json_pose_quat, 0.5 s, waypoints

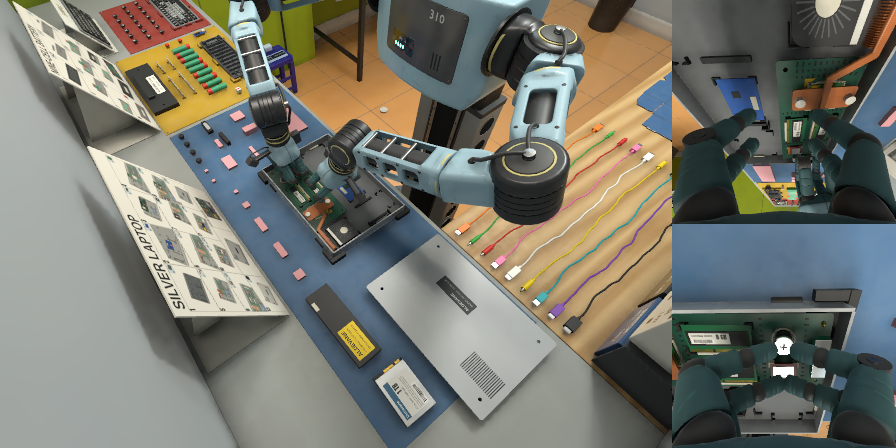R 418 -110 27, -10 1 -100, -3 -100 -1, 9, tips 19 -13 109, 19 13 109, -19 7 108, -19 -6 108. L 379 14 66, -2 -37 -93, 100 -7 0, 57, tips 18 36 131, 19 -36 131, -19 -37 131, -19 36 131. Base. Camera 703 467 750, -33 -44 -84, -78 62 -2
{"right": {"position": [0.418, -0.110, 0.027], "rotation": [0.004, -0.999, 0.015, 0.050], "gripper": 0.009, "thumb": [0.019, -0.013, 0.109], "index": [0.019, 0.013, 0.109], "middle": [-0.019, 0.007, 0.108], "ring": [-0.019, -0.006, 0.108]}, "left": {"position": [0.379, 0.014, 0.066], "rotation": [0.129, 0.718, 0.670, -0.138], "gripper": 0.057, "thumb": [0.018, 0.036, 0.131], "index": [0.019, -0.036, 0.131], "middle": [-0.019, -0.037, 0.131], "ring": [-0.019, 0.036, 0.131]}, "base": [0.000, 0.000, 0.000]}

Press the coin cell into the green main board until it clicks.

{"right": {"gripper": 0.000, "thumb": [0.019, -0.011, 0.107], "index": [0.019, 0.009, 0.106], "middle": [-0.019, 0.005, 0.107], "ring": [-0.019, -0.005, 0.107]}, "left": {"position": [0.379, 0.014, 0.059], "rotation": [0.132, 0.714, 0.672, -0.141], "index": [0.019, -0.037, 0.131], "middle": [-0.019, -0.036, 0.131], "ring": [-0.019, 0.037, 0.131]}}
